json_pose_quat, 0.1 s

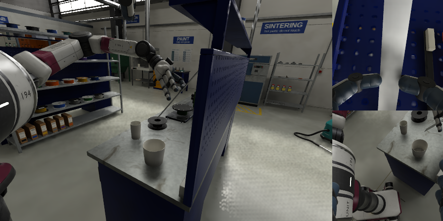R 325 -89 623, -5 75 -65, 99 -6 -14, 126, tips 0 -75 145, 23 74 147, 0 74 147, -23 74 147. L 608 235 415, 56 -56 -61, 71 71 0, 19, tips 0 22 129, 23 -87 141, 0 -15 132, -23 -88 140. Camera 387 -325 542, 25 90 -35, 97 -26 4
{"right": {"position": [0.325, -0.089, 0.623], "rotation": [0.329, -0.680, -0.604, -0.255], "gripper": 0.126, "thumb": [0.000, -0.075, 0.145], "index": [0.023, 0.074, 0.147], "middle": [0.000, 0.074, 0.147], "ring": [-0.023, 0.074, 0.147]}, "left": {"position": [0.608, 0.235, 0.415], "rotation": [0.408, 0.343, 0.829, -0.167], "gripper": 0.019, "thumb": [0.000, 0.022, 0.129], "index": [0.023, -0.087, 0.141], "middle": [0.000, -0.015, 0.132], "ring": [-0.023, -0.088, 0.140]}}

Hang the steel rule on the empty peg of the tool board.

{"left": {"position": [0.624, 0.219, 0.403], "rotation": [0.478, 0.328, 0.791, -0.196], "gripper": 0.004, "thumb": [0.000, 0.013, 0.124], "index": [0.023, -0.089, 0.140], "middle": [0.000, 0.001, 0.122], "ring": [-0.023, -0.089, 0.140]}}
